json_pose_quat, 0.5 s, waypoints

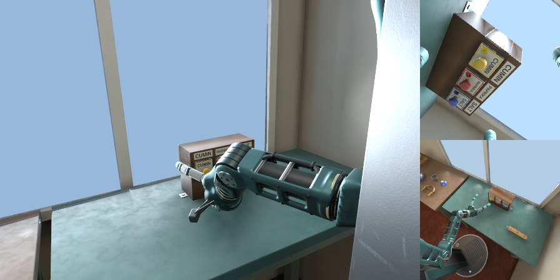R 432 179 121, 96 20 -18, 16 12 98, 148, tips 0 -84 153, 74 42 153, -73 42 153. Base. Camera -251 217 430, 95 -6 -30, -7 -100 -4
{"arm": {"position": [0.432, 0.179, 0.121], "rotation": [0.425, 0.459, 0.616, 0.479], "gripper": 0.148, "thumb": [0.000, -0.084, 0.153], "index": [0.074, 0.042, 0.153], "middle": [-0.073, 0.042, 0.153]}, "base": [0.000, 0.000, 0.000]}

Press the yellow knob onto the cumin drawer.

{"done": true}
